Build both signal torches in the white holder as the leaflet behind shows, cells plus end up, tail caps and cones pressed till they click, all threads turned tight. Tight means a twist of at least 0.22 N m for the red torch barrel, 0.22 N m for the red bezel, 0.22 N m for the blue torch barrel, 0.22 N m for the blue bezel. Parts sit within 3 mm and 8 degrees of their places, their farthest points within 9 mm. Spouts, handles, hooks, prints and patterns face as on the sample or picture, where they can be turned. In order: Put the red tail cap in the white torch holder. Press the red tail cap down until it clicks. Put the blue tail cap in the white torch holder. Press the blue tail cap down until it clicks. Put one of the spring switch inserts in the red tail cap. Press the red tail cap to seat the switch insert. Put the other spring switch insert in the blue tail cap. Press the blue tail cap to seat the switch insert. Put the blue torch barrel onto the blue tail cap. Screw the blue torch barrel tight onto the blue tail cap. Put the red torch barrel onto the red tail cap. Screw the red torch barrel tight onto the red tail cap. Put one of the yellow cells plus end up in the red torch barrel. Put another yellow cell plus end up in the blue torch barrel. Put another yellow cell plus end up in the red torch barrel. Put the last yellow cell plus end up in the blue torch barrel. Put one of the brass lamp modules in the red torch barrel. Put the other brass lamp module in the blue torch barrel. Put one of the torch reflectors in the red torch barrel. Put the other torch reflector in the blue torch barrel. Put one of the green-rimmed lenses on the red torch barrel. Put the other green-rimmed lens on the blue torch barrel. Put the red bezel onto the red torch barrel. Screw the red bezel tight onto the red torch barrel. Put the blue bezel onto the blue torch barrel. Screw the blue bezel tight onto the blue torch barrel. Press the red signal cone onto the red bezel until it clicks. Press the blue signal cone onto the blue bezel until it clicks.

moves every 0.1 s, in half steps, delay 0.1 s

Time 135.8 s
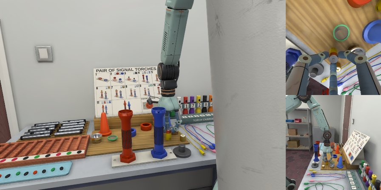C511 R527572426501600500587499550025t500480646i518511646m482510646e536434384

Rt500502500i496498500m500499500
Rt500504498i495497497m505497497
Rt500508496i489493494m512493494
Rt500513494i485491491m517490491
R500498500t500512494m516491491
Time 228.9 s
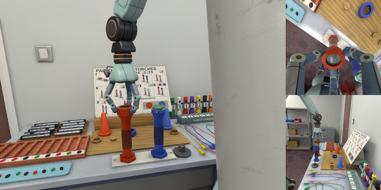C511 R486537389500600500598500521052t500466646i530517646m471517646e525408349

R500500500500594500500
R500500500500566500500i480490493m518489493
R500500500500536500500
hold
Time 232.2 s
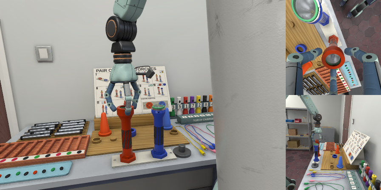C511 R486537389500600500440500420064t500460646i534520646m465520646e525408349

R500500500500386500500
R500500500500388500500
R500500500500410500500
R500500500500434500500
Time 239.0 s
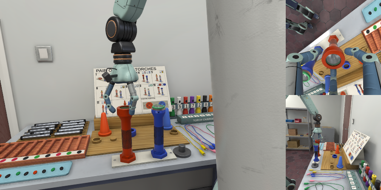C511 R486537389500600500440500580064t500459646i534520646m466520647e525408349

Rt500504500i496498500m504497500
hold
Rt500505500m504497500
Rt500504500i496498500m504498500
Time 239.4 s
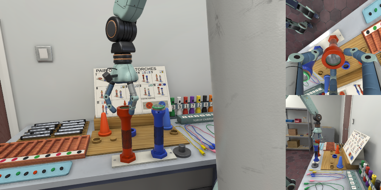C511 R486537389500600500440500580058t500463646i532518646m468518647e525408349

Rt500504500i496498500m504498500
Rt500500501i500500501m501500500
Rt500505499i493496498m508495498
Rt500512497i486491495m515491495
R500500500500504500500t500516495i480488492m520488492
R500500500500522500500
R500500500500548500500t500515495i481490493
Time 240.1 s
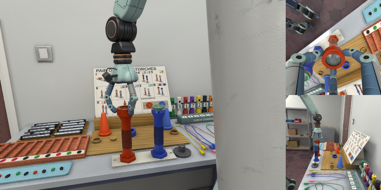C511 R486537389501600500441500581052t500466647i529517646m471517647e525408349

R500500500500578500500
R500500500500598500500
R500500500500608500500
R500500500500612500500
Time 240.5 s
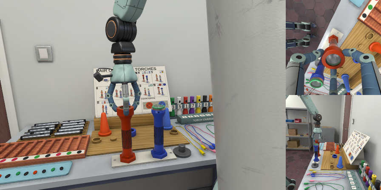C511 R486537389501600500491500600052t500466646i529517646m471517646e525408349

R500500500500612500500
R500500500500608500500
R500500500500588500500i480492493m517486493
R500500500500566500500i479495493m515483493
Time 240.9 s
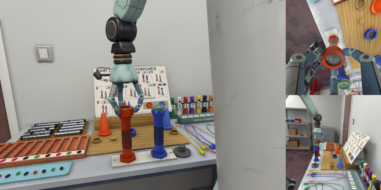C511 R486537389501600499567500574052t500466646i531514646m473520646e525408350

R500500500502536499500i476500492m512479492
Ri475504493m511476492
R501500498500504500500i475507493m510474492
Ri475509494m510473492
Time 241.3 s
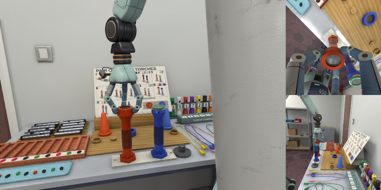C511 R486538389501600500586499551051t500467646i532508645m475524646e525408350

Rt500510497i481504496m510480495
Rt500504499i494501499m504494499
Rt500499500i501500500m500501500
R502500499t500497500i503501500m498502500
Rt500495500i503503500m495502500
Rt500493500i505507500m492500500
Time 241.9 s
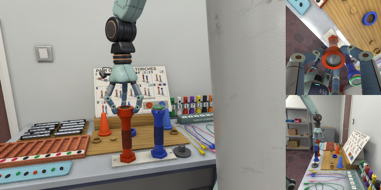C511 R486537389501600500586499551055t500465646i534508646m474525646e525408350

Rt500495500i503510500m493497500
Ri500509501m495496500
Ri498507501m497496500
hold
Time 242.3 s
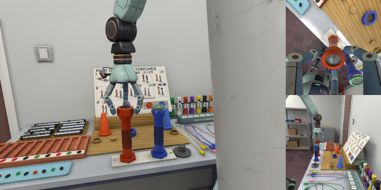C511 R486537389501600500587499550066t500459646i538517646m466523646e525408350

hold
R500480500
R500460500
R495448505500496500500
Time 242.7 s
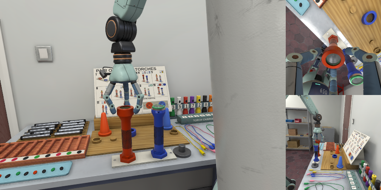C511 R486536389501600500587499550066t500459646i536520647m465521646e526408349

R492452515500490500500
R481476538500472500500
R474506563500452500500
R474534578500432500500
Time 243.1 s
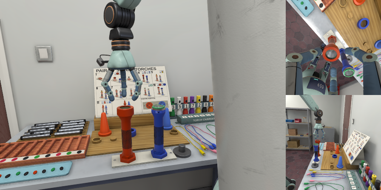C511 R484527393501600500581500559066t500459646i536520647m465521646e528406347

R477554583500416500500
R487564582500406500500
R493568581501400502500
R501570579501398502500
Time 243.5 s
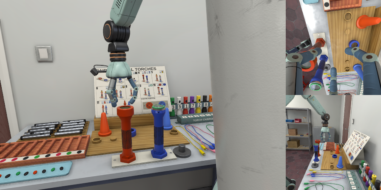C511 R479537411501600499533501594066t500459646i536520647m465521646e520418360

R506572573502400501500
R509576570502402501500
R515580570502404501500
R519578563502416499500
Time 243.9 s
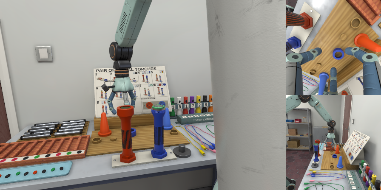C511 R480553428500600499458501591066t500459646i536520647m465521646e516433374

R519576553502432499500
R514562536502456499500
R509542516502480501500
R504522507501492502500
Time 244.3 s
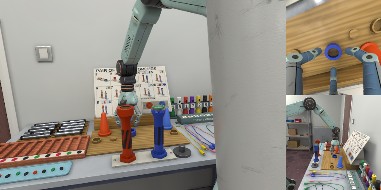C511 R484569439501600499420501559066t500459646i536520647m465521646e515449383

R501506502500498500500
R500500500
hold
hold
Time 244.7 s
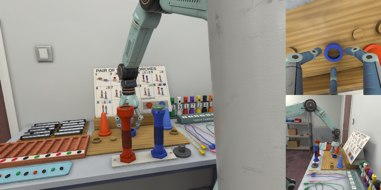C511 R484572440500600499417501556066t500459646i536520647m465521646e515451384

R500508500
R498518499502500499500
R498524499
R499526498
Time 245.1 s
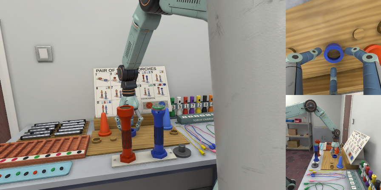C511 R484574440501600500418500557066t500459646i536520647m465521646e515452385

R500522500
R500516500
R500510500
hold
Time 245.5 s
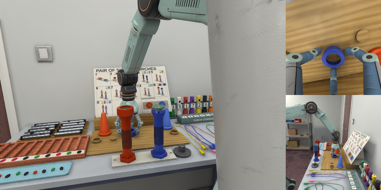C511 R484579440501600500418500557066t500459646i536520647m465521646e514455386

hold
hold
Rt500504500i495498500m504497500
hold
Rt500504500i496498500
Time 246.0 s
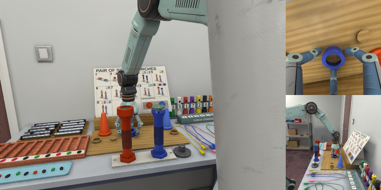C511 R484579440501600500418500557063t500460646i534520647m466520647e514456386

Rt500504500i496497500m504497500
Rt500504500i496497500m504498500
Rt500504500i496497500m504498500
Rt500502500i496498499m503498499
Rt500507498i490494496m510494496
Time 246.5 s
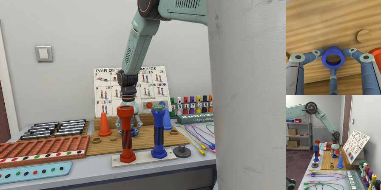C511 R484579440501600500418500557054t500465647i530517647m469518647e514456386

Rt500513496i483490493m517490493
Rt500514496i482490493m519490493
R500492500t500514496m518490494
R502478499
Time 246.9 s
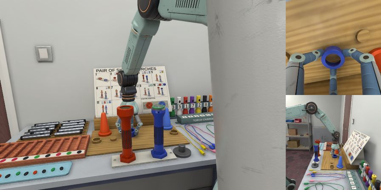C511 R484579440501600500418500557052t500465646i529516646m471517646e514456386

R503456497500486500500m517490494
R508430490500464500500
R513414480500440500500
R522408467498420501500
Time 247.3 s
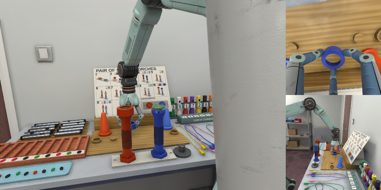C511 R485567438500600501408500540052t500465646i529516646m471517646e516448383

R528410459498410499500
R533418454499404498500
R535424447499398498500
R538434442498400499500
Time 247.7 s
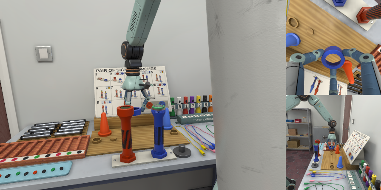C511 R492548429500600501404500471052t500465646i529516646m471517646e522429374

R541440439498400499500
R545442436498398501500
R547446431500400500500
R550452426499402498500
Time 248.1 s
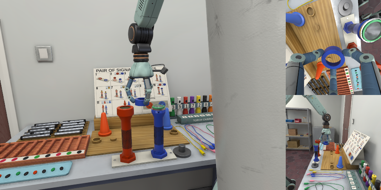C511 R501535415499600500450500413052t500465646i529516646m471517646e530414362

R553460421499408498500
R552474424498424499500
R541492439498446499500
R527510462499470498500
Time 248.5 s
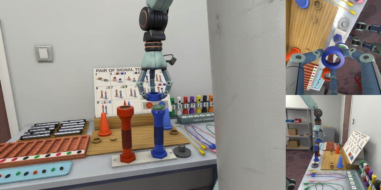C511 R512528398500600500511500401052t500465646i529516646m471517646e539402347

R514516482500488500500
hold
R500502500498500499500
hold
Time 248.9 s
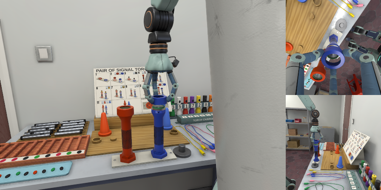C511 R515530395500600500520500402052t500465646i529516646m471517646e540401344

hold
R498510499
R498518499
R498520499
